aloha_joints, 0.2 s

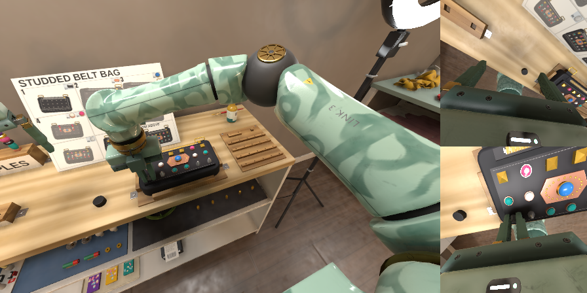R joints 115 -2 -108 77 134 -90 102, 500 62 911, -1 1 -100, -1 -100 -1, 12. L joints 104 47 -73 84 143 -139 112, 563 309 1020, 0 0 -100, 35 -94 0, 110. Torso joints 244. Base. Camera 184 -30 1281, 67 -27 -70, -37 -93 0
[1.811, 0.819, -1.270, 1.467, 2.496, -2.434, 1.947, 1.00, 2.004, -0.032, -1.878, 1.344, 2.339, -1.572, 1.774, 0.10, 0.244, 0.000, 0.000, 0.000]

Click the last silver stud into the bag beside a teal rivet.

[1.811, 0.819, -1.270, 1.467, 2.496, -2.434, 1.947, 1.00, 2.010, -0.031, -1.876, 1.343, 2.344, -1.578, 1.774, 0.06, 0.244, 0.000, 0.000, 0.000]
